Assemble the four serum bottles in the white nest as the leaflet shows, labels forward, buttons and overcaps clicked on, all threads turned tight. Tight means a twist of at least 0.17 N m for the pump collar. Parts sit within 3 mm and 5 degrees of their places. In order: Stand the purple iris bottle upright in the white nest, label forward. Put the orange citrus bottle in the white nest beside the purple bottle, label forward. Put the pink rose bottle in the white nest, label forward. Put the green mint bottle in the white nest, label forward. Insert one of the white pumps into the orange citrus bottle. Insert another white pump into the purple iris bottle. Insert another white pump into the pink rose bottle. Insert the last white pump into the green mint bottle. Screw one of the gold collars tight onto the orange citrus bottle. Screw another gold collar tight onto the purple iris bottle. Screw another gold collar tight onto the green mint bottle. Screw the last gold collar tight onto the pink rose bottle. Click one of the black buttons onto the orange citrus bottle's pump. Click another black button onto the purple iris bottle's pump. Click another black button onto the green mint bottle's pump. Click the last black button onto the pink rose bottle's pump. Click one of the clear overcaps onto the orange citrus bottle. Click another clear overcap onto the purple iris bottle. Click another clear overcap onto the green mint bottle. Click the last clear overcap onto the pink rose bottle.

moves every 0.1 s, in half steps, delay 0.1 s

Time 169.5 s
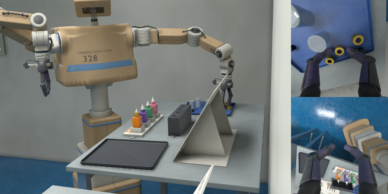C512 R384567626500600500496500600023t500480646i500520646e332484631 L607618725500600500564500577035t500526645i500474646e566521750

L498496501
hold
Lt500496500i500505500
hold
Lt500496501
Lt500497501i500505500
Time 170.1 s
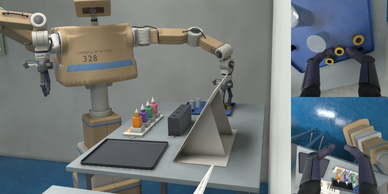C512 R384567626500600500496500600023t500480646i500520646e332484631 L607618725500600500564500577029t500523645i500477646e566521750

Lt500496500i500505500
Lt500495500
Lt500497500i500500501
Lt500495498i500508497
